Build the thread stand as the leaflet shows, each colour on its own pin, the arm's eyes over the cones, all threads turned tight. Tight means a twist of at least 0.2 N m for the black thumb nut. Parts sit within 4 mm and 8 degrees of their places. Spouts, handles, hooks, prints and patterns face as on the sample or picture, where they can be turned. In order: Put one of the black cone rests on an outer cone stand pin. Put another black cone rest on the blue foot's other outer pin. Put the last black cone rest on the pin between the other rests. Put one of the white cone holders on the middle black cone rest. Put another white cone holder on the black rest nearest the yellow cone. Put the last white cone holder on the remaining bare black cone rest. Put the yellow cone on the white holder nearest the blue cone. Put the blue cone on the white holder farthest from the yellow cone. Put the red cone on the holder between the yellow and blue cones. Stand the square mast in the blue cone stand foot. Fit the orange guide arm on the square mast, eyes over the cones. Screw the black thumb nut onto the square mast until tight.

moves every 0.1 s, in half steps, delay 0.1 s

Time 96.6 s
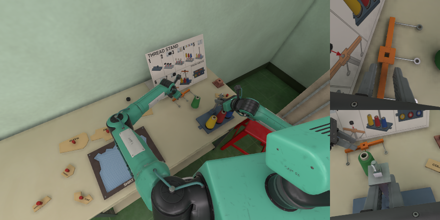C557 R591694394459563566585499553011e694693326 L540725425544582537565500424028e462666329

L504516499
hold
hold
R501498498500500500500 L499498498500502500500
hold
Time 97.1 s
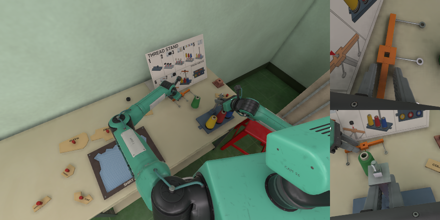C557 R591694394459563566585499553011e694693326 L541728425544582537564500424028e463668330

hold
R499498498
hold
R499498498500500500530 L501498498502500501472
hold
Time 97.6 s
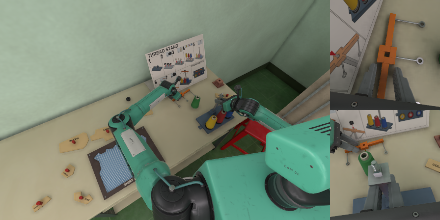C557 R591694394459563566585499553011e694693326 L541728426544582537564500423028e463668330

hold
hold
R501498496 L499496498
R507494485498500499500 L499480498
R514488475 L501458498
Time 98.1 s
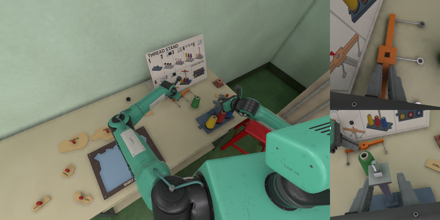C557 R591694393459564566585500553041e694693326 L541727425544582537564501423010e463668329

R519474466 L506432495
R521464465 L512412489
R516462474 L518398482500504500500
R513460485498502499500 L526396477
R520444496496504499500 L533398473499504498500
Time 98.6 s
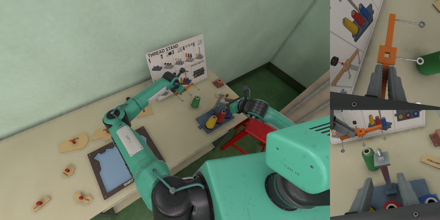C557 R596686386460564565585500553041e698690325 L544706423544582536563501422010e459659331

R532428505497508497500 L537400467499506498500
R547424523497510497500 L540402464500506500500
R561432539497512497500 L543404463500504500500
R570444553496514499500 L546406460500504500500
R574454560496514499500 L549410456500504500500
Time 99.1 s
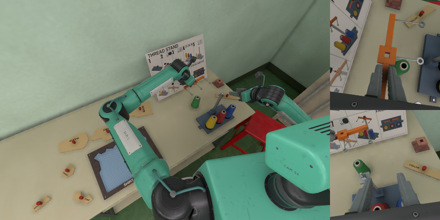C557 R608668392467567566589500545041e701680331 L555680414546582534559500420010e458648334

R575460564497512497500 L557420450500506500500
R575464564497512497500 L565432443e521462519
R570468559496512499500 L572450436501504498500e527466521
R562472550496510499500 L578468430501506498500e532484520
R547480539 L578490428500506500500e539496522
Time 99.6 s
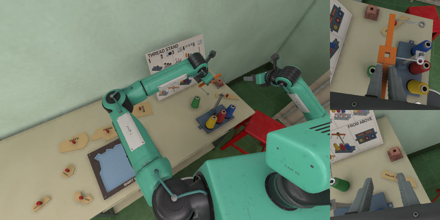C557 R628659409475571566594501535041e708670332 L572662398547582532556501417010e463637338

R530486526501502498500 L578506428500504500500
R514494510 L573520432
L564524442501502498500
L547522456
L528514471500502500500
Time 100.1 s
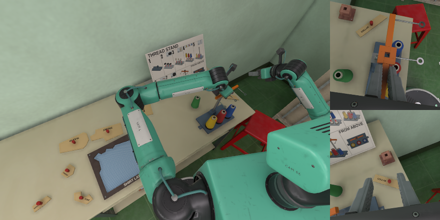C557 R634656415477571566594500533041e710667332 L592666381549582531553500415010e474638344

L512508483
L502502492
hold
hold
hold
hold
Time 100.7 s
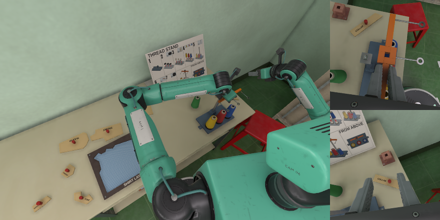C557 R634656415477571567594500533041e710667332 L595667378548582531553500415010e477639345

hold
L496498499
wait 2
L496498499
L489498509
L478498523
L472502531500502500500
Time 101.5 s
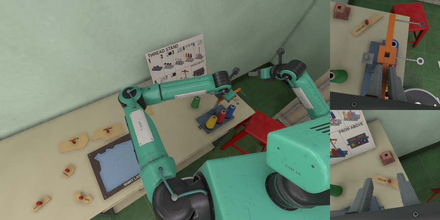C557 R634656414477571567594500533041e710667332 L593667380548582531553501415010e475639344

L471506533
L481512521
L492518506
L499520498
L499518498
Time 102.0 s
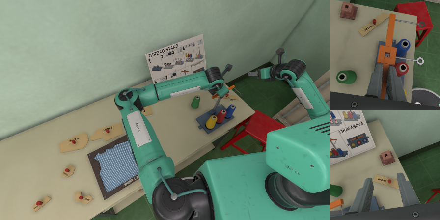C557 R634656415477571567594500533041e710667331 L588671386549582530552500415010e473642343

L499522498
L499524498
L499514498
hold
hold
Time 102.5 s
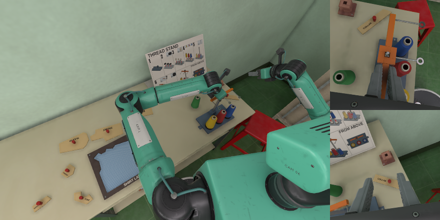C557 R634656415477571567594500533041e710667332 L588676386549582530552501415010e473644343

L499500496500500500515
hold
hold
hold
R499496496 L499494498
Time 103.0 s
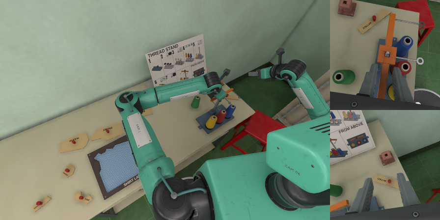C557 R634657415477571567594500533041e710667332 L589676386549582530552501415025e473644343

R507496490500502500500 L498480499
R515498484500504500500 L494466500
R529498473500506500500 L474460503498498499500
R540496464500510500500 L450466506498494501500
R551496457500514500500 L421482512496490505500
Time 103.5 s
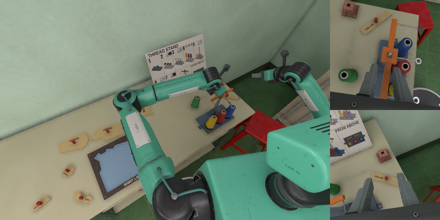C557 R640656409480571567596500528041e715665325 L583669387548582530554500416025e469640341

R556498452500516500500 L401500518495484509500e444484471
R553498456500514500500 L394512520493480508500
R545498461500512500500 L394518518491478510520
R534498471500508500500 L392522519490476512500
R523498480 L392524519490474512500
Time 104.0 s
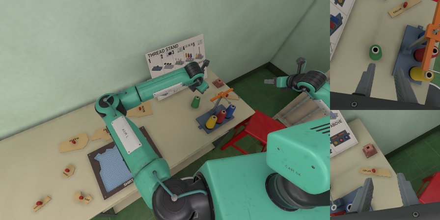C557 R654656399488571570599500517041e727656309 L555672393534588532569500427045e454638332

R510498488 L394524518491474510500
L394526518489476509500
L395528516489476509500
L395528516489476509500
L397528515489476507500e476498476
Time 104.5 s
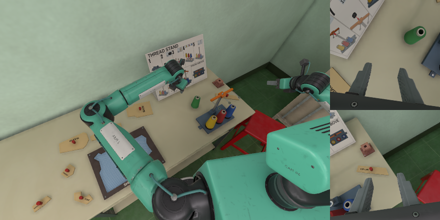C557 R655656398488571569599500517041e729653307 L527680399519594529584500445045e444639323

L397530515488476507500e479496479
L397532515488476507500
L399536515488476507500
L402536514488476507500
L402538514488474505500
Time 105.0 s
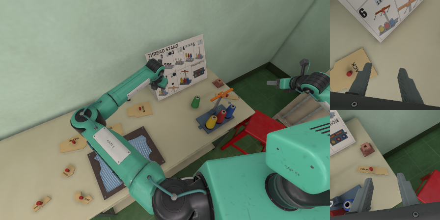C557 R655656398488571569599500517041e729654307 L502689404509597521593499464045e439639318

L402540514488474505500
L402540512486476504500
L404540513486476504500
L406540513487476502500
L406542513489478503500
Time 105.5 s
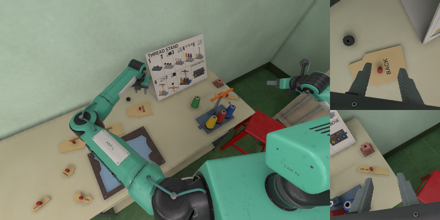C557 R655656398488571569599500517041e729654307 L475700409502600509599499487045e438641316

L408546514489478503500
L417550512491482502500
R501498498 L430550510494488500500
L452544506498492501500
L474534503
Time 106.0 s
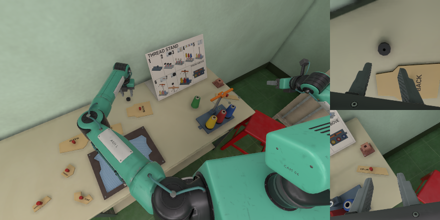C557 R655656398488571569599500517041e729654307 L453714413501600500600499503045e442646319

L492516500500500500500
L499504498500500500500
hold
L501498498
hold
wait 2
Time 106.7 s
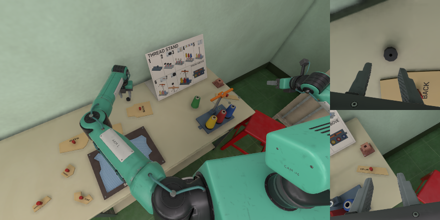C557 R655656398488571569599500517041e729654307 L451718413500600500600500504045e443648320

L502498499
hold
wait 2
L505510506
L509526513
L510540514
